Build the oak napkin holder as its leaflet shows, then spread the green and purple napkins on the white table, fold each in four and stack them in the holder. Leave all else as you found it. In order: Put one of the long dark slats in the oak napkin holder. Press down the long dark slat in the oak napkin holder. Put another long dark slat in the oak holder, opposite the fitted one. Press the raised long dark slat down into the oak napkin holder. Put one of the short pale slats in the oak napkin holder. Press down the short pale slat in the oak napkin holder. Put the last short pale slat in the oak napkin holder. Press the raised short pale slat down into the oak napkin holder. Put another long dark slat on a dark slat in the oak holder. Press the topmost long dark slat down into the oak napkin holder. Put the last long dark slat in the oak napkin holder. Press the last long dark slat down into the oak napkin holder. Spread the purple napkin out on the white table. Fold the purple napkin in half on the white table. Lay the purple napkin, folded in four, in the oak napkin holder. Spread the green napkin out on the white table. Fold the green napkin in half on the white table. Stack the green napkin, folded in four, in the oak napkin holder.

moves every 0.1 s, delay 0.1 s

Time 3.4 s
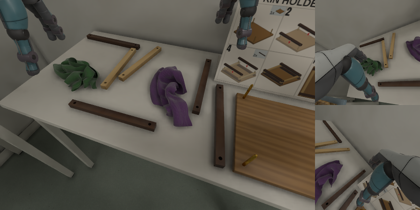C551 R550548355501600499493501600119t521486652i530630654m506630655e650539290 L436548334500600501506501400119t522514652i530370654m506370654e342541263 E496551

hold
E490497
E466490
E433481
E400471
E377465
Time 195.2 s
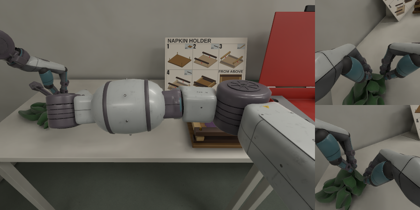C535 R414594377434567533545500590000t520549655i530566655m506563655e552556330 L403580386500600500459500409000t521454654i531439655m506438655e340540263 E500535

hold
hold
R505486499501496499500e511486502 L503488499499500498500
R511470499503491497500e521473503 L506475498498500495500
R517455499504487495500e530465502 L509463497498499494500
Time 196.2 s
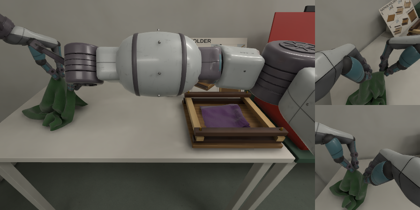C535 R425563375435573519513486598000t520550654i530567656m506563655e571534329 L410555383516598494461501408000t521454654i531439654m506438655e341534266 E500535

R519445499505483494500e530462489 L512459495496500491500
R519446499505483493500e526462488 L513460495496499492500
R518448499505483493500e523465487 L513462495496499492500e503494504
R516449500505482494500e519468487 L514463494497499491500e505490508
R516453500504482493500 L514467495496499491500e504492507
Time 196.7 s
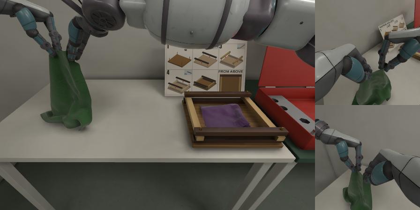C535 R435535374441580506480478595000t520551654i530567656m506563655e585513323 L418533380532594488462501408000t521454654i531439654m506438655e344529269 E500535

R516453500504483493500 L514468495496499491500e504492507
R516456500505483494500e506487494 L514471495497499491500e504494505
R515459500505483494500e504493496 L515473495497499491500e502494505
R515464500505483493500i499486494 L515477495496500491500
R514464500505482493500 L515479495496500491500
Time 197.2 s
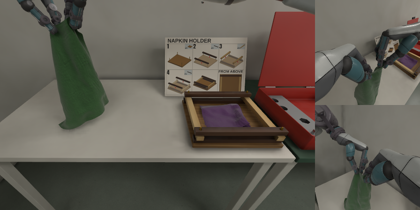C535 R443512373451587497448474582000t520551654i530568656m506563656e590502319 L427516376548586482463501407000t521454654i531439654m506438655e346525273 E500535

R513469499504482493500 L516482494497499491500
R512472499504483494500 L517485494497499491500
R513475499505483494500 L517488494497499491500
R513478499505483493500e487495502 L517491494496499491500
R512482499505483493500e486495502 L518494495496499491500
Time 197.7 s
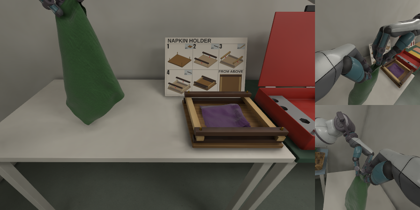C535 R451497372465593491422476558000t520552654i531569656m506564656e586502320 L436505372562576478465501406000t521454654i531439654m506438655e347525274 E500535

R511485499505483493500e485495502 L518497495497499491500
R510488499504483493500e483495502 L518500495497499491500
R510491498504483493500 L519502494496499491500
R510493498505483493500 L519504494496499491500e497506497
R511495498505483493500 L519504494497499491500e497505496
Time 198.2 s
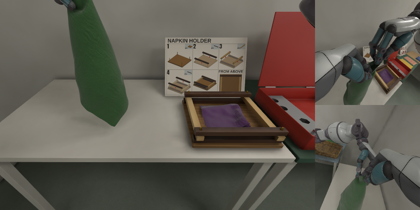C535 R457491371480598492406483528000t520552654i531568656m506564656e578499321 L447503369573563474467500406000t521454654i531439654m506438655e347527274 E500535

R510495498505483493500 L520504494497499491500
R510496497505483492500 L520504494497499491500
R509499498504483492500 L520506495497499491500
R508498498504484493500 L519505495497499491500
R507499498504487494500 L516505496497500493500
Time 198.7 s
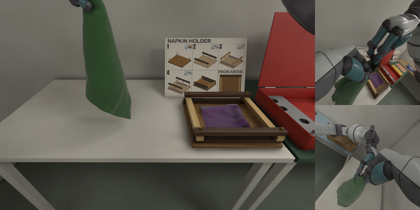C535 R463490370494600497400494495000t520552654i531568656m506564656e569497322 L458503366583548472468501405000t521454654i531439654m506438655e346531273 E500535

R506499498503491495500 L512504497498500495500
R504498499501495497500 L507504498
L503503499
R499499500 L501503500500500500500
hold
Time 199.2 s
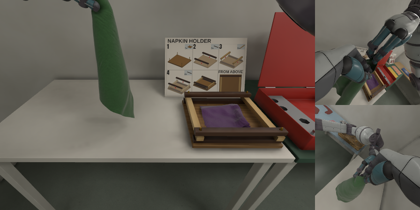C535 R466490370500600500401500483000t520552654i531568656m506564656e565496322 L463503365586542471468500405000t521454654i531439654m506438655e346534274 E500535

hold
hold
hold
hold
hold
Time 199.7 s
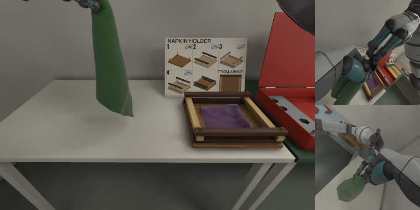C535 R466490370500600500401500483000t520552654i531568656m506564656e565496322 L463503365586542471468500405000t521454654i531439654m506438655e346534274 E500535

hold
hold
hold
hold
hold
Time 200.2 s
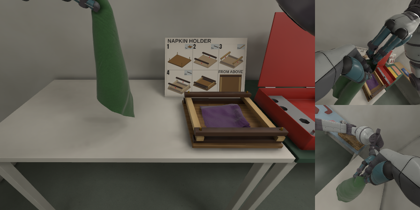C535 R466490370500600500401500483000t520552654i531568656m506564656e565496322 L463503365586542471468500405000t521454654i531439654m506438655e346534274 E500535

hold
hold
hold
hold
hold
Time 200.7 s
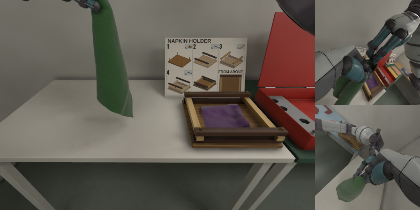C535 R466490370500600500401500483000t520552654i531568656m506564656e565496322 L463503365586542471468500405000t521454654i531439654m506438655e346534274 E500535

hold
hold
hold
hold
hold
Lt502482494i499509496m500503497
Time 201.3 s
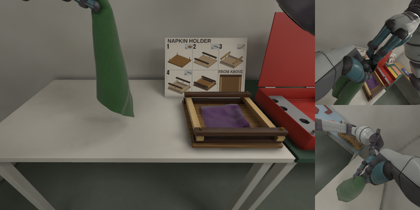C535 R466490370500600500401500483000t520552654i531568656m506564656e565496322 L463503365586542471468500405000t521454654i531439654m506438655e346534274 E500535

Lt501494497i499497500m500494499
Lt500507499i499484501m500485500
Lt500513500i499481500m500485500
Lt500516500i499480499m500485500
L500502500t500509500i500490499m500492500
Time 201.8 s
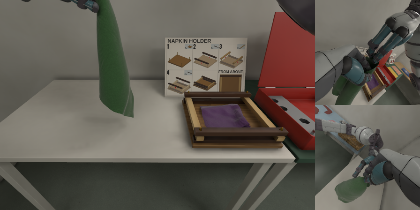C535 R466489370500600500401500483000t520552654i531567655m506564656e565495322 L463504365586542471468500405023t521464653i530420655m506421654e346534274 E500535

L501506499t500503500i500497500
L502511498
L502513497t500499500e497501495
L502513497i500501500
L503514497500503500500
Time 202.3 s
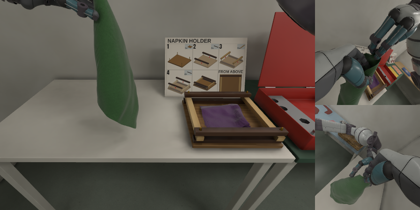C535 R466489370500600500401500483000t520552654i531567655m506564656e565495322 L463509364586542471468500405029t521467653i530417655m506418654e345535272 E500535

L503517497500506500500
L502521498500509500500
L503525497500512500500
L504527496500515500500
L503527497500515501500e509512514
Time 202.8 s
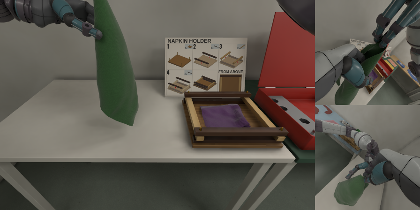C535 R466489370500600500401500483000t520552654i531567655m506564656e565495322 L465519361580543458454500411028t521466653i530418655m506418654e346540275 E500535

L502527498500515501500
L499527498500514501500
L496527500500514500500
L492526503500513500500
L490525505500513500500e512509514
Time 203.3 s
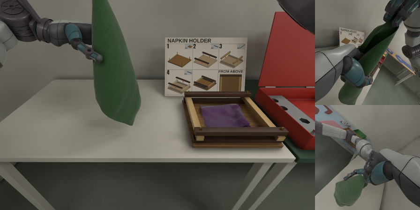C535 R466489370500600500401500483000t520552654i531567655m506564656e565495322 L463534360566543439432500427028t521466653i530418655m506418654e352548282 E500535

L488525506500512501500
L487525506500512501500
L486525507500513500500
L486522509500512500500
L486519510500510501500
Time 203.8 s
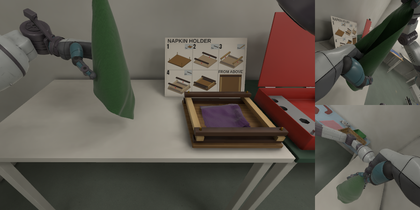C535 R466489370500600500401500483000t520552654i531567655m506564656e565495322 L456548362551543425417500444028t521466653i530418655m506418654e359554290 E500535

L486515511500508501500
L488511510500506500500
L493506507500504500500
hold
hold
